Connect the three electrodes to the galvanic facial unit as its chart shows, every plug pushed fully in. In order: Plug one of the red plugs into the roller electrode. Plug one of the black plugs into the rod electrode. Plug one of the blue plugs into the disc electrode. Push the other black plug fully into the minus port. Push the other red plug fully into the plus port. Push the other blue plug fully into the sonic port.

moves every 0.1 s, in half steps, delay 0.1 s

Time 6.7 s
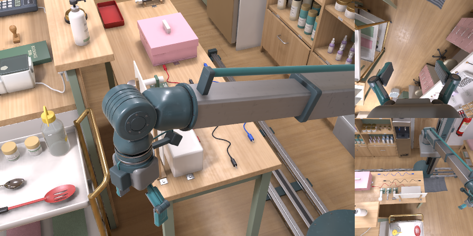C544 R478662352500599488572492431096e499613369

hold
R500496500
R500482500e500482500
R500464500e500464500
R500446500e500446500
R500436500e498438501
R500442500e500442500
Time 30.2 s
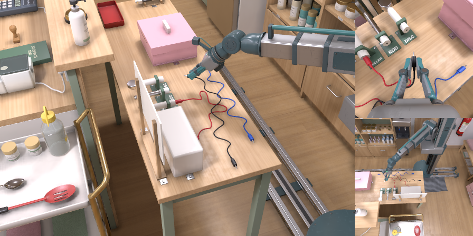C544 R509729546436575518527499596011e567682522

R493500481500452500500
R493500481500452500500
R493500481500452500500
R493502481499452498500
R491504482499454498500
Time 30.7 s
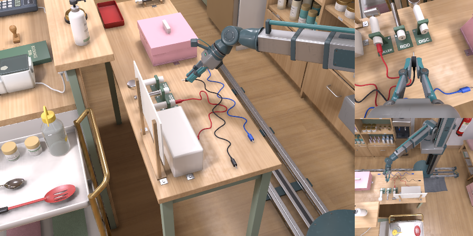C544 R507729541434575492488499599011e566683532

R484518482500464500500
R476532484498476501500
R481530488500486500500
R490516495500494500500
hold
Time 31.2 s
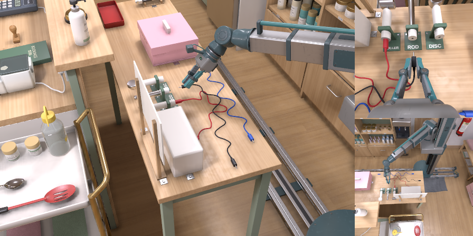C544 R504734538437575480470499595011e560687536

hold
hold
R474500493
R453500485
R444500483
R454500486
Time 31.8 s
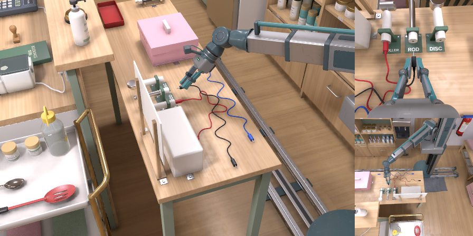C544 R500734537437575480470500595011e557687535

R466498491498502501500
R469500488
R468500487498500501500
R463500490499500503500
R469500491
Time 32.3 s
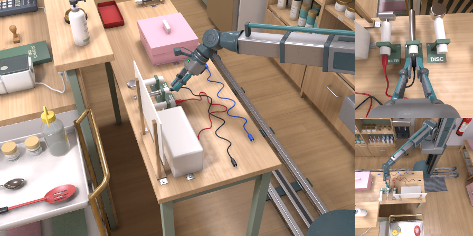C544 R492734534437575480470500595011e550687533

R478502495
R493502500
R504500502499500503500
R507500503
R507500503500500500500
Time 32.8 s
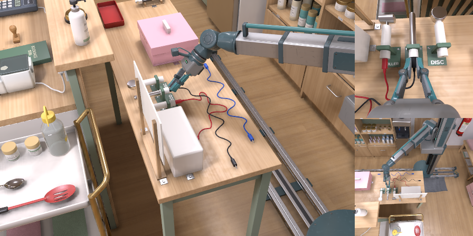C544 R491734534436575480470500595011e548687533

R508500502
hold
hold
R507500503499500498515
hold
R507500503
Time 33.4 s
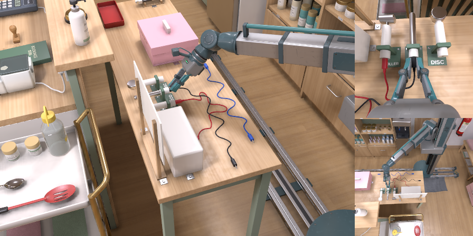C544 R491734534436574480470500595014e549687533

hold
hold
hold
R507486503500502500500
R519464507500506500500
R532446513500516500500
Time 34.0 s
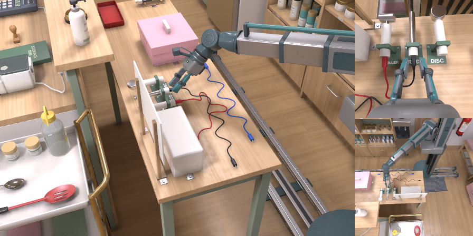C544 R492733534436574480470501596026e549687534

R540440522500530500500
R538452531500538500500
R532474537500544500500
R530494540500544500500
R529502543500544500500
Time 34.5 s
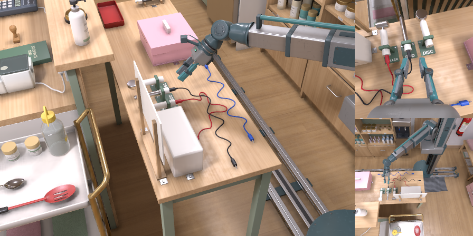C544 R500723540434575496495501600026e560677530

R529506543502544499500
R529506543502544499500
R526506542501546502500
R527506544501546502500
R529506543500546500500
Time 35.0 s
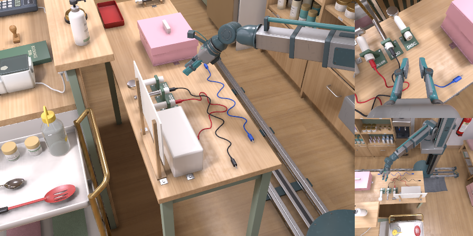C544 R506724550436575518528501596026e564678527

R529506543500544500500
R529506543500544500500
R529506543502544499500
R531506542502546499500
R531506542502546499500
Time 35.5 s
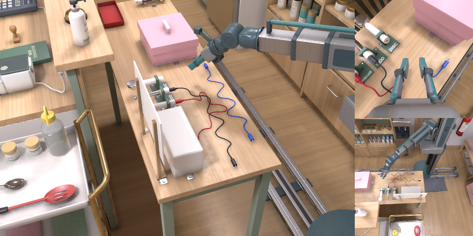C544 R512725558444575536555501583026e565679525

R532506544500546500500
R530506545500546500500
R529506543500546500500
R529506543500544500500
R531506542500544500500
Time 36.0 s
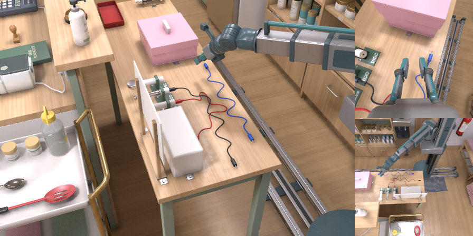C544 R519727568460575553580500560026e563681525

R531506542502544499500
R528510537502542499500
R523518530502534499500
R515520521500524500500
R509514511
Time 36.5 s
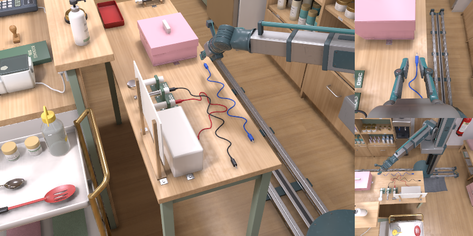C544 R525729576479574563595500532026e559682528

hold
hold
hold
R497530507
R496558512500498500500
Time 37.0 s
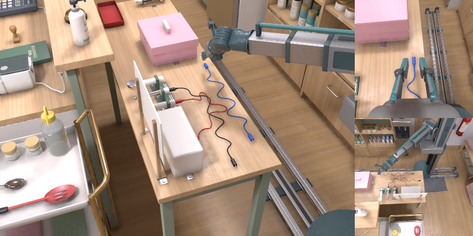C544 R526731578482575564596500527026e558685529

R494574518
R495566515
R498542508
R499520503
hold
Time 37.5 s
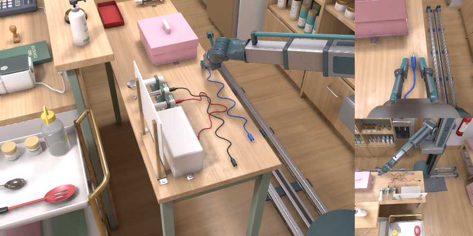C544 R526743580481574564596500528026e557695532

hold
hold
R500500500500500500474
hold
hold
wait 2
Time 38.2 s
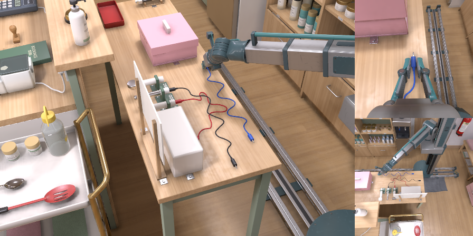C544 R526744580481574564596500528011e557695532

hold
R499484498502494499500
R499460494502484499500
R497442488500474500500
R491444482500464500500
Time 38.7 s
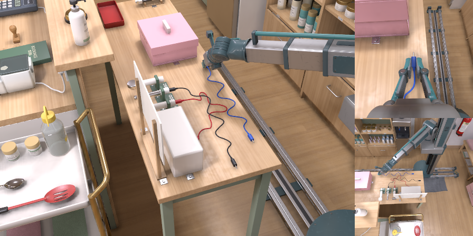C544 R525741580480574564595499531011e558693531

R485458479500458500500
R477478479500454500500
R475492478500452500500
R472498477500452500500
R471500476500452500500
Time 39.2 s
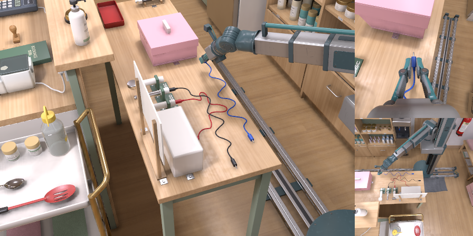C544 R522733576461575554581499558011e565686532

R472498475500452500500
R472498475498452501500
R472498475498452501500
R471500476500452500500
R472500475501452502500
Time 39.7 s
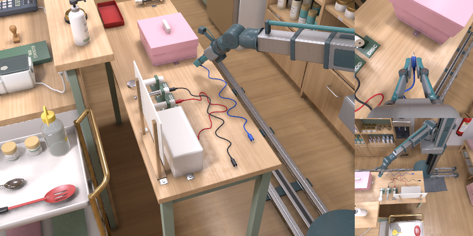C544 R515733570443575535552500585011e567686536

R472500475500452500500
R475498475500450500500
R474498476500450500500
R472498475500450500500
R474500474500452500500
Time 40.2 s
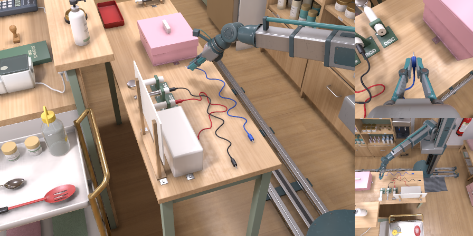C544 R510733565435575515522499598011e567686542

R474500474500452500500
R475500475498452501500
R475498475498452501500
R468502475500458500500
R461508475500466500500
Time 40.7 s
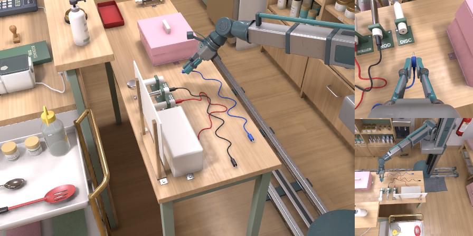C544 R504732559434574491486500599011e561686550

R461512479500478500500
R475508487
hold
hold
R500500500
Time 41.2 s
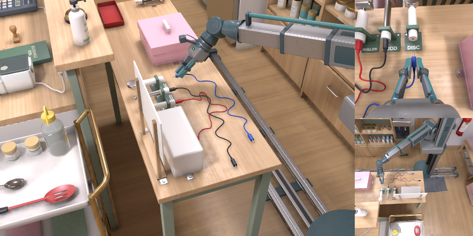C544 R498734556436574480470500595011e554687552

hold
R486500497
R463500490
R450500484
R451500486
R462500488
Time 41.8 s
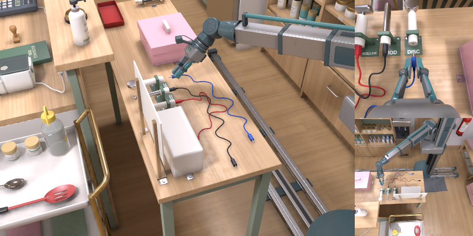C544 R493734554436575480470500595011e549687551

R469500491
R469500488498500501500
R465500489
R465500489498500504500
hold
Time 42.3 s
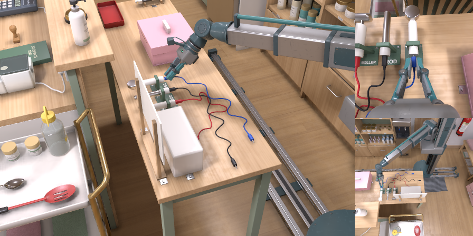C544 R486734552437575480470500595011e543687550

R486502497499500503500
R499502503
R505500504501500502500
R507500503
R507500503500500500500
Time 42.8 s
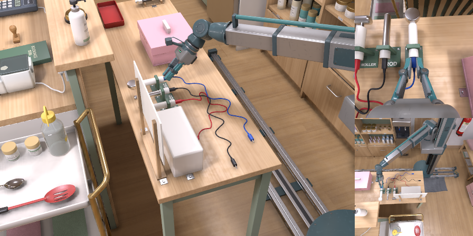C544 R485734552436574480470500595011e542687550

hold
hold
R507500503499500498515
hold
hold
R507500503
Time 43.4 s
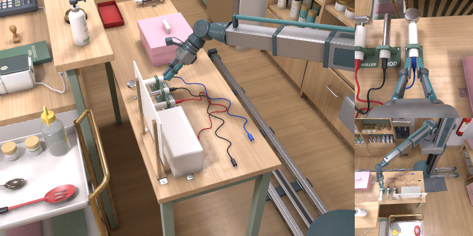C544 R485734552436574479470500595013e542688550

hold
hold
R507486500500496500500
R520462506500492500500
R536444497500482500500
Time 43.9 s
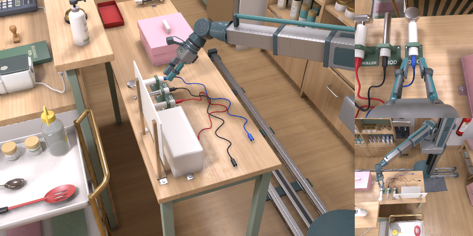C544 R487732552437575478468501595026e543685551

R546440476500470500500
R552454444502460499500
R553476415502456499500
R553494396500454500500
R552504387500452500500
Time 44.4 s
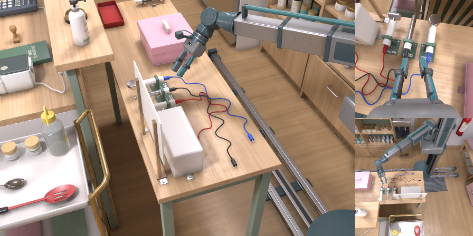C544 R497723542444575465446500584026e548678550

R552506387499452498500
R552506387499452498500
R553506389499454498500
R552506387500454500500
R553506389502454499500
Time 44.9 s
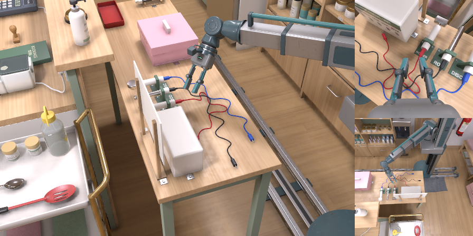C544 R508724517460575447420500560026e552678536

R552506387502452499500
R553506389499454498500
R553506389499454498500
R553506389500454500500
R553506389502452499500
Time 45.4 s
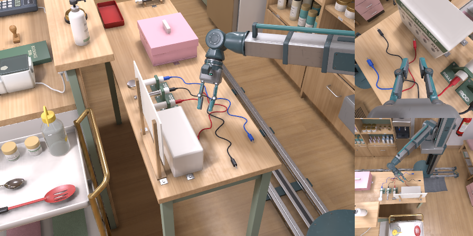C544 R520726493481576438404500529026e553679520

R553506389500452500500
R553506389500454500500
R555506391500454500500
R555506391502454499500
R549510401500458500500
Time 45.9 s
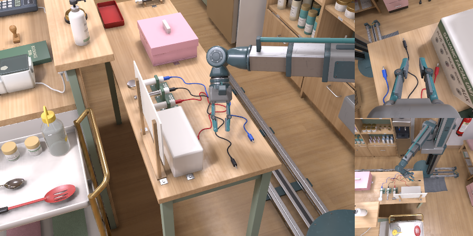C544 R532727466506577436400500490026e553680495

R539518419500466500500
R527520445499476498500
R515514472
R505506490
hold
